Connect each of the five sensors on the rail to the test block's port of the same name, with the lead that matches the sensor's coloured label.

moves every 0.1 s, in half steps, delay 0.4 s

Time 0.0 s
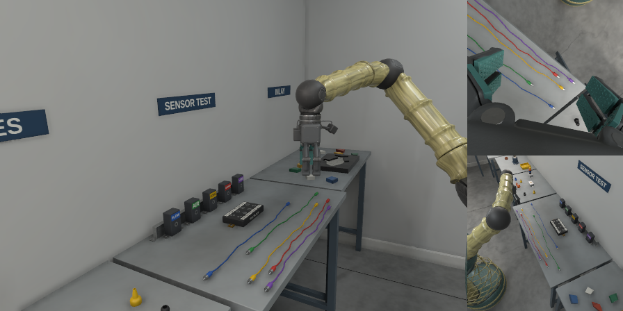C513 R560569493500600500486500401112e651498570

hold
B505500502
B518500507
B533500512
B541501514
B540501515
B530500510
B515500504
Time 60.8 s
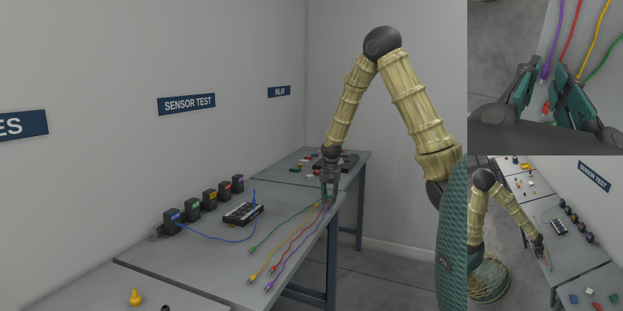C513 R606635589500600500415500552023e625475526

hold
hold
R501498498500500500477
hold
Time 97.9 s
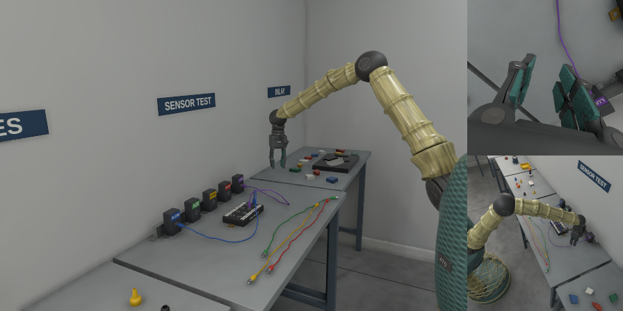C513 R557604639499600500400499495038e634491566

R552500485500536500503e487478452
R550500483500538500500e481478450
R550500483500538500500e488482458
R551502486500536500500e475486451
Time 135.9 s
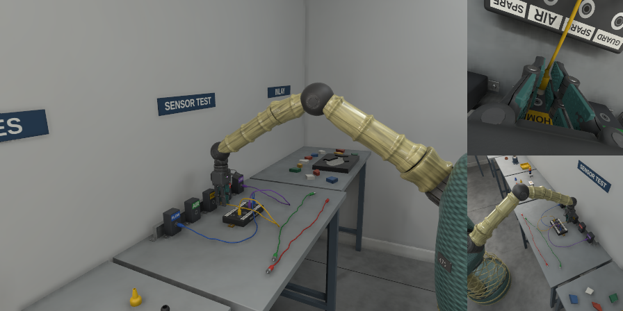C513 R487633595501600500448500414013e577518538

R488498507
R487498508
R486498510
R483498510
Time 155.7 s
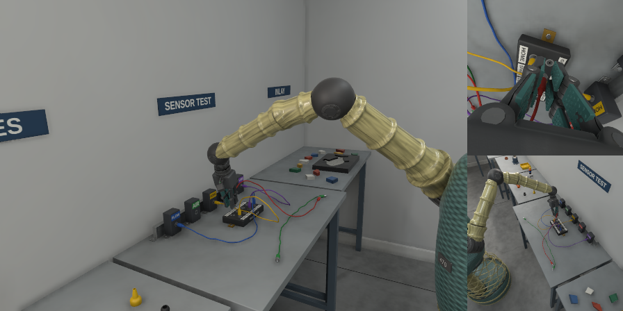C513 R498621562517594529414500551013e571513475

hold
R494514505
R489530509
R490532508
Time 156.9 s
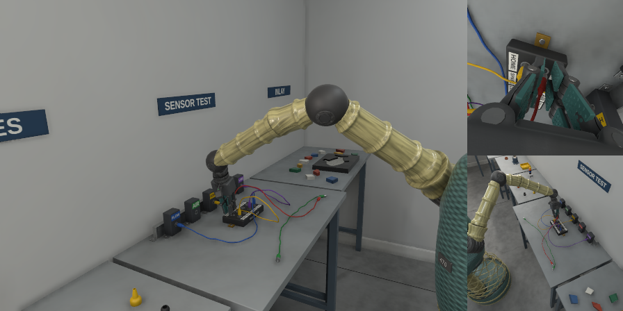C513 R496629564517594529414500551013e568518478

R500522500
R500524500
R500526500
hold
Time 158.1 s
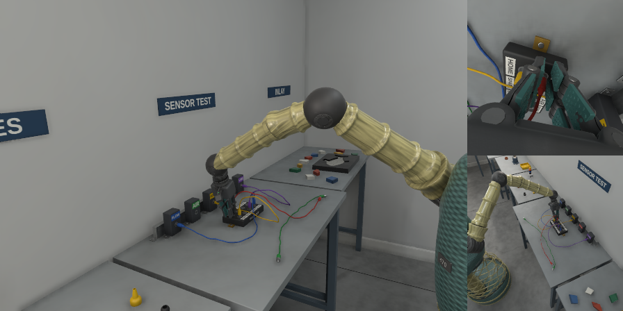C513 R496632564518594529414500551013e566520478

hold
hold
hold
hold
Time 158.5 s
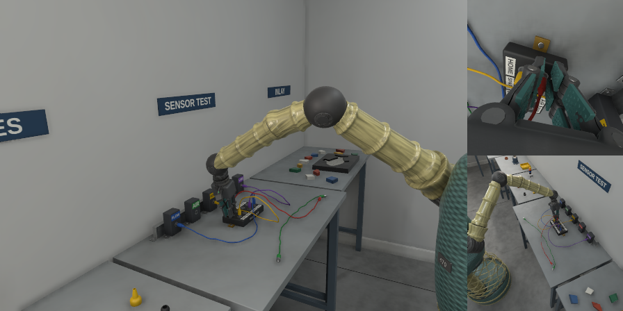C513 R496632564517594529414500551013e567519478

hold
hold
R501496498500500500510
R501496498500500500509
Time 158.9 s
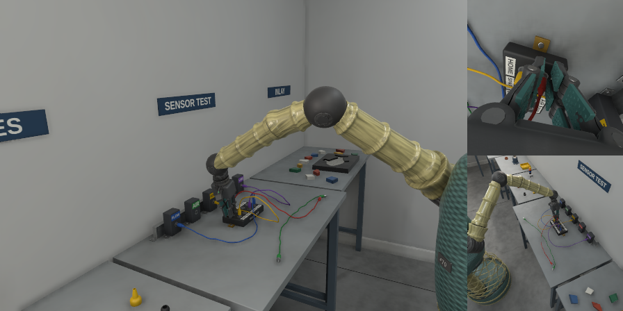C513 R496632564517594529414500551013e567519478

hold
hold
hold
R500500500
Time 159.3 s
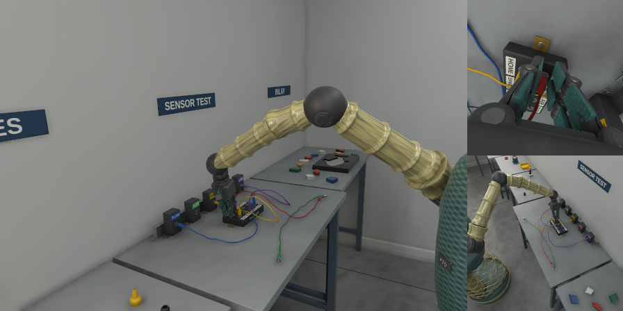C513 R496631564517594529414500551023e567519478

hold
hold
hold
hold
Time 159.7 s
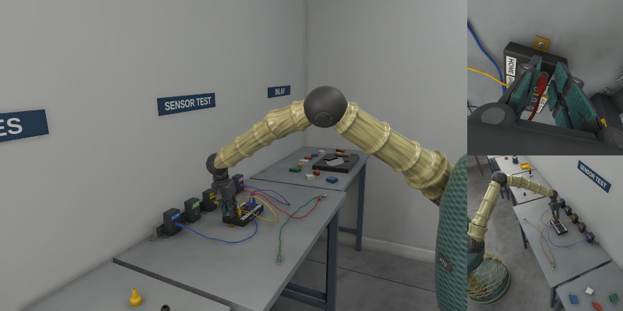C513 R496631564517594529414500551022e567519478

hold
R496468492
R491436482
R493410478
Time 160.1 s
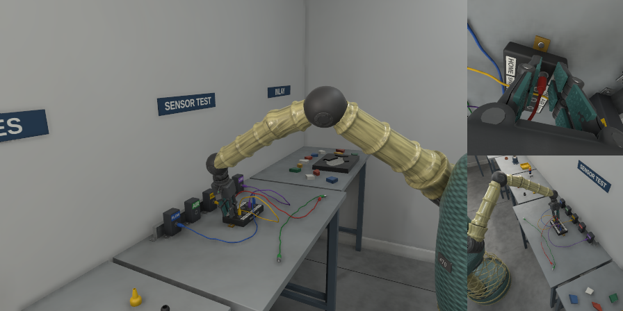C513 R496631564517594529414500551022e567519478

R499400480499500502503e536452498
R516402491496500502500e546438507
R537408506494498501504
R560428522494496501500
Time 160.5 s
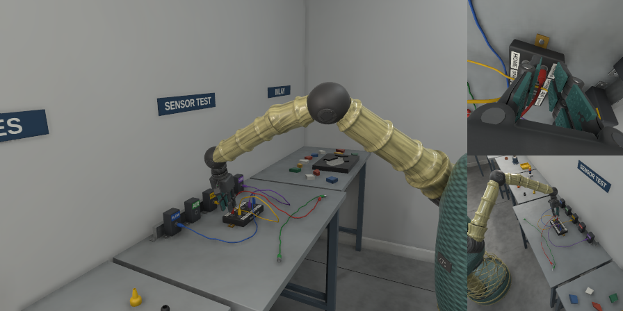C513 R495622561517594529414500551022e569516477

R577452536493498503500
R588476548493498503500
R590494552493498503506
R589504554493498503500
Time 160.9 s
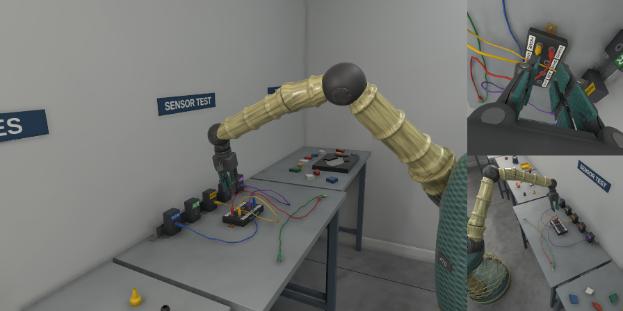C513 R500601561515595527413500550027e579504476

R589504554493496503500
R591506555493496503503
R592506553493498503506
R590506552493498503500
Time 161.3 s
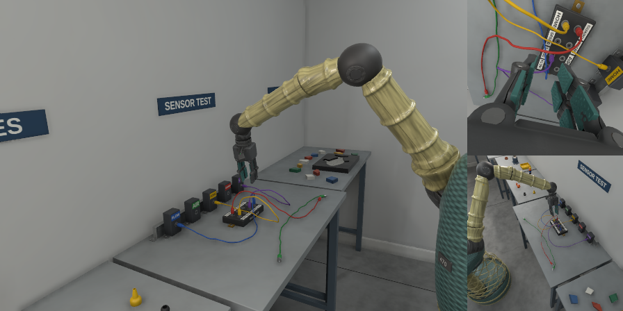C513 R519597571512597522412500548033e591491482

R589506554493496503503
R591506555493496503500
R591506555493498503503
R590508552493496503500e561478563
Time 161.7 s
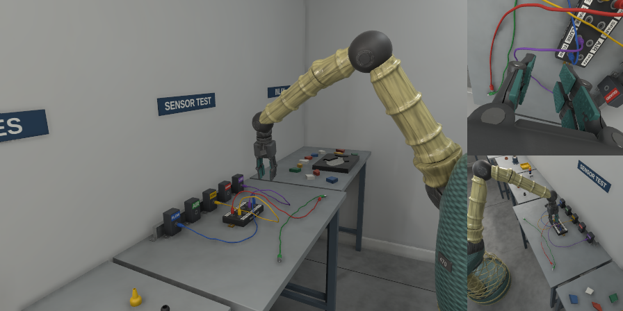C513 R539599582509598517411500546039e602482492

R590510552493496503503e561480566
R590514552494498501500e557486566
R588522553494498501503e552490565
R585534549494496501500
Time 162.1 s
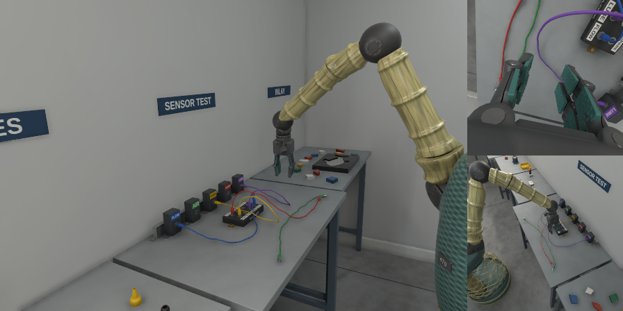C513 R560600594505599511410500543045e614476505

R582542547494496501500e533504561
R579552544494498501500e508512552
R571560541494498501504e497518551
R559564533496498502500e504520558
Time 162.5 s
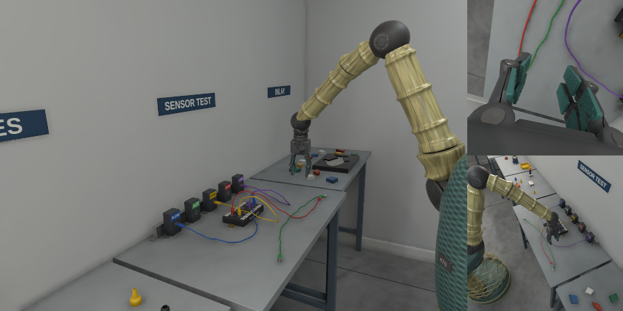C513 R579604605503600506409500541051e628472520

R551562528497498501500
R540550520
R524536511500500500500
R512520503
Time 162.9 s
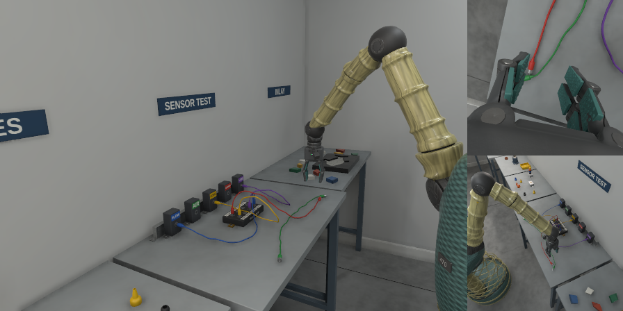C513 R596617615501600501408500539055e633474534

R506506502
hold
hold
hold
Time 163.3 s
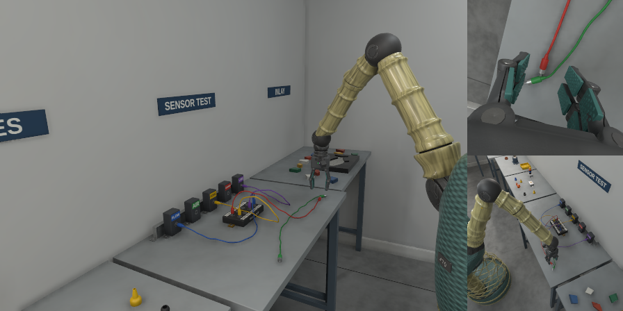C513 R603627619500600500408500538056e635478545

R501500498
hold
hold
hold
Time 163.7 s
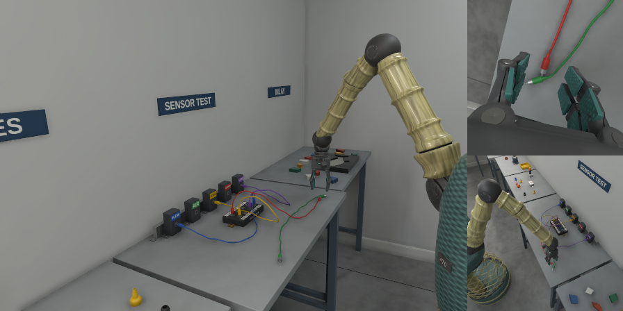C513 R604627619500600500408500538056e635479545

R497518493500500500475
R496538488500502500468
R498548489
R497546493
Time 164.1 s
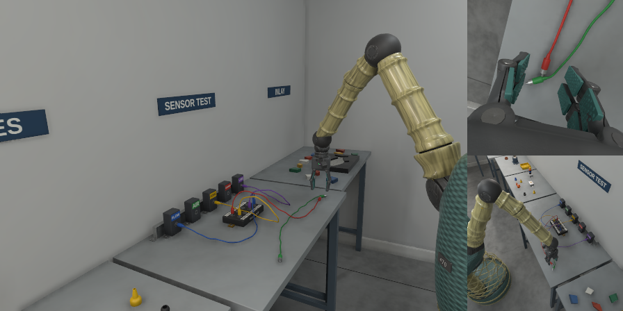C513 R604628619500600500408500538056e635479545

R498536496
R499526497
R501516498
R501508498
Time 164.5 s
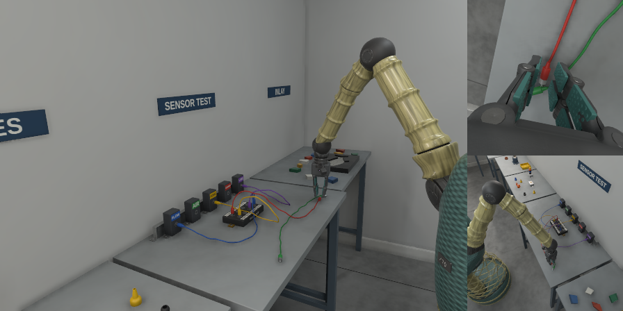C513 R603636617501600500408500539024e632481549

hold
hold
R500498500500500500476
hold
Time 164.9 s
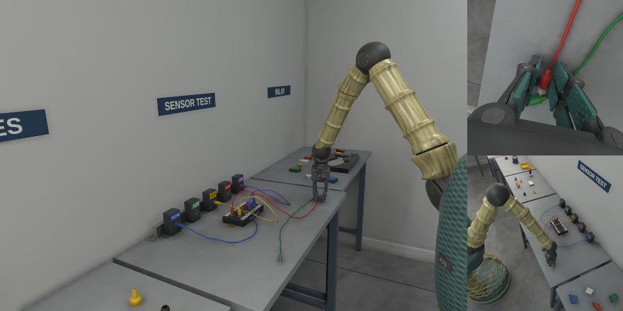C513 R603641617500600500408500539023e630484553

hold
hold
hold
hold
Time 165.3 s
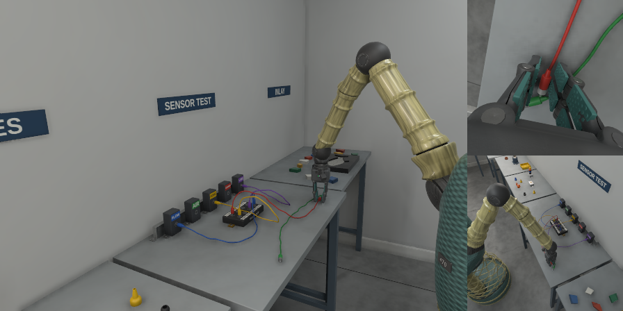C513 R603641617500600500408500539019e630484553

hold
R497468498
R492436497500498500500
R489410498500488500500
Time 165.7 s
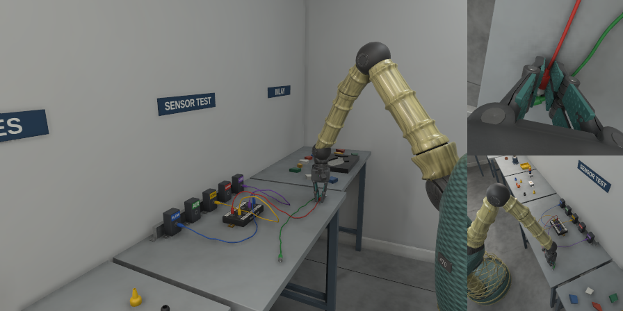C513 R603641617500600500408500539013e630484553

R487402498500478500500e527464446
R476402500500472500500e499470431
R464406500500468500500e467482421
R446414497501466498500e465490435
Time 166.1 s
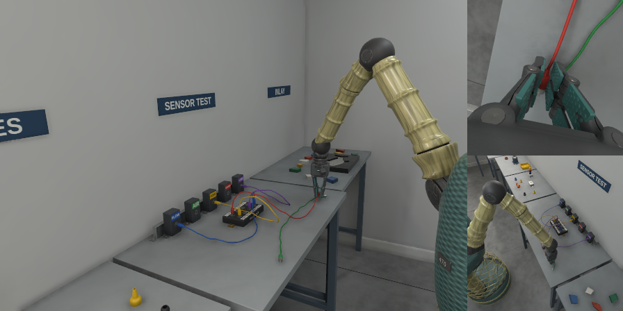C513 R602633617500600500407500537013e631481548

R432424497501466498500e483494464
R423444498498466499500e492500490
R415460500497466501500e492506504
R411474499499466502500
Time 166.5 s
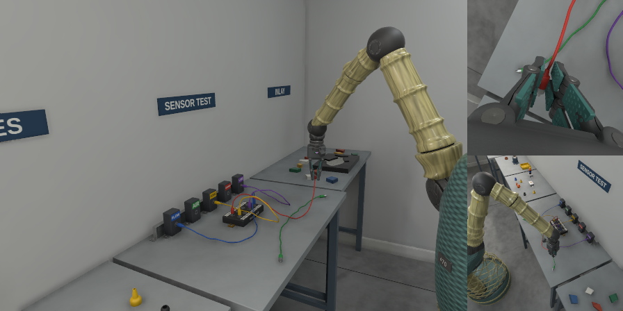C513 R596611617500600500401500516013e631475534

R409484498502464501500
R409494498502464501500
R409500498500466500500
R406500499499466502500
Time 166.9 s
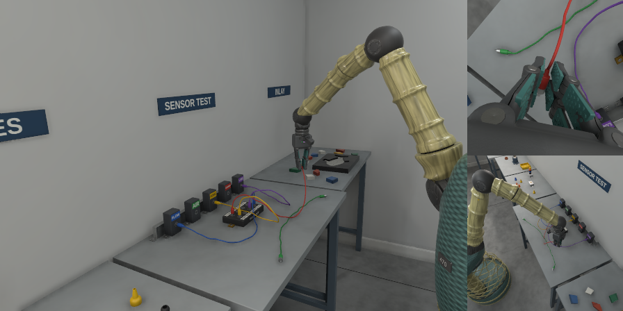C513 R578600617501600500401501490013e628475529

R407500497501466503500
R409502498501466503500
R408506500502464501500
R407518502502464501500
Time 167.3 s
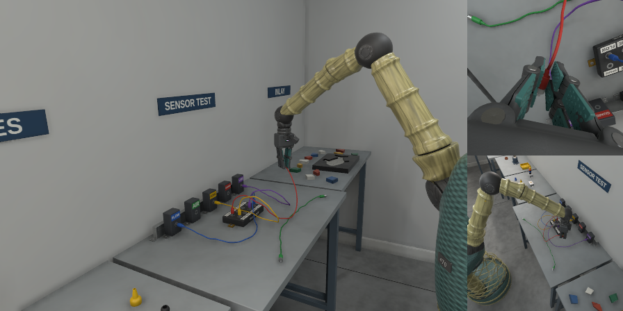C513 R558598617501600500407501463013e622479534

R406530503500466500500
R412546505499468502500
R419558508501468503500
R433572510501470503500
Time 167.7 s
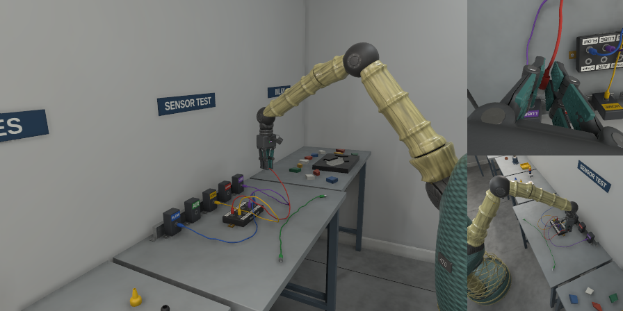C513 R537600618501600500420501440013e614486540

R443580509502472501500
R459582511502480501500
R472578510501490503500
R483562508501496503500
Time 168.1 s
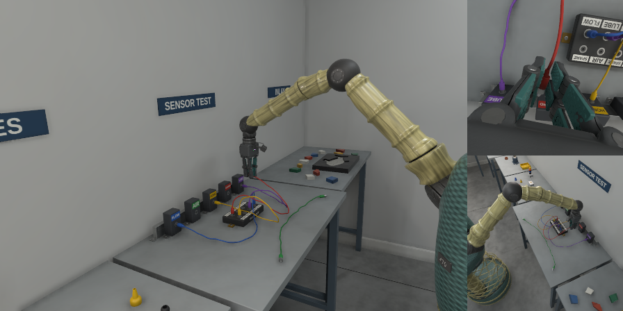C513 R518611619501600500438500422013e603498549

R491544506
R494524501
R498508499
hold
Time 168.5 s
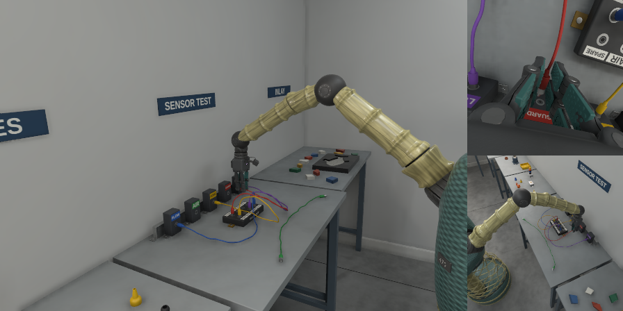C513 R510628622500600500448500414013e594511556

hold
hold
hold
hold
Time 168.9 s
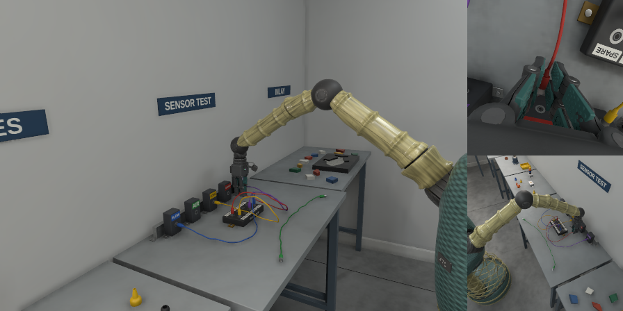C513 R508633622500600500449500414013e591515558

hold
hold
R487500498
R473500496
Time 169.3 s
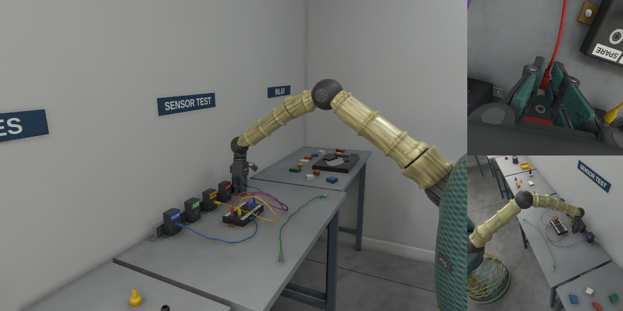C513 R508633622500600500449500414013e591515558

R474502499
R482500502
R488498504
R488498507
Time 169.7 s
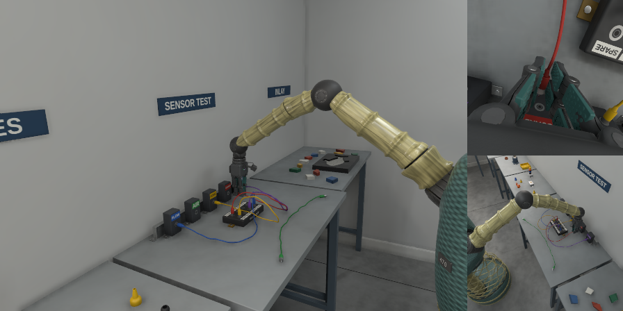C513 R506633622500600500449500414013e590515558

R488500507
R489500505
R489498505
R490498508
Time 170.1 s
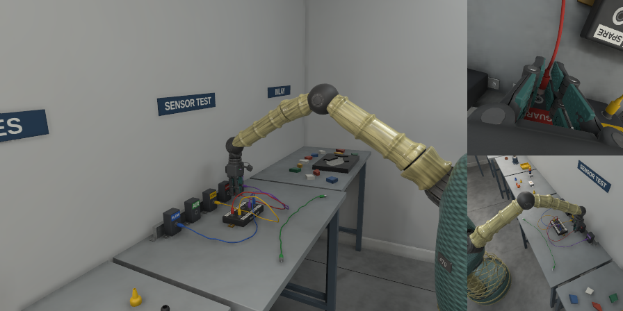C513 R502633623500600500449500414013e588519558

R487498508
R486498510
R483498510
R486498510
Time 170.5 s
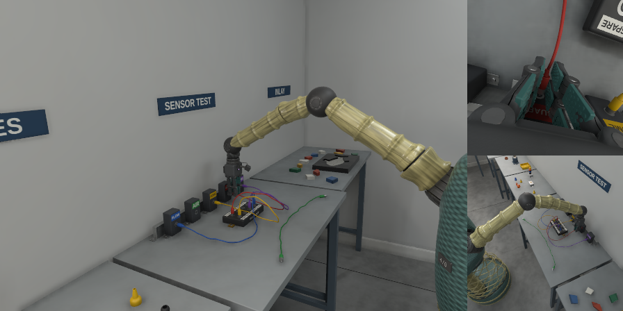C513 R500633624500600499449500414013e586522559

R487498508
hold
hold
R497498505
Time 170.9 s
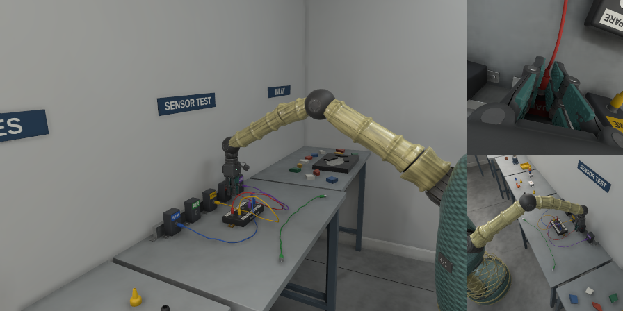C513 R499633625501600499449500414013e585524559

R504498501
R506498499
hold
hold
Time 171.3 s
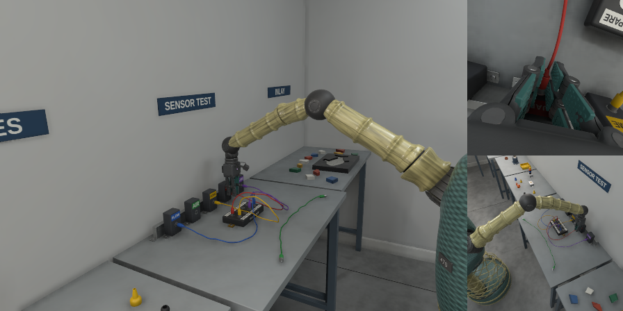C513 R499633625501600499449500414013e585524559

hold
hold
hold
hold
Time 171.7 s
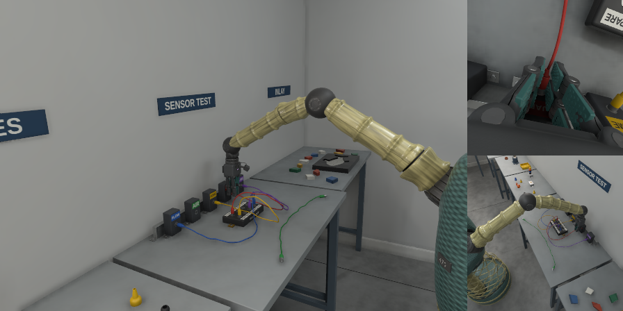C513 R499633625500600500449500414013e586522559

hold
hold
R504496498500500500514
hold
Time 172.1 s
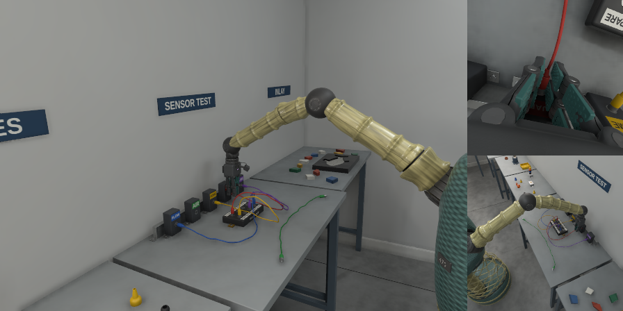C513 R499633625500600500449500414013e586522559

hold
R501498498
hold
hold
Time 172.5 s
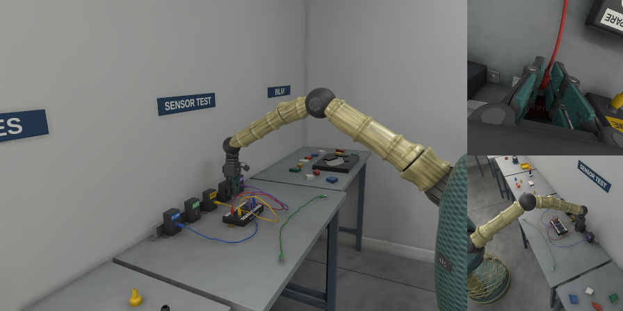C513 R499633625500600500449500414018e586522559

hold
hold
hold
R504468498
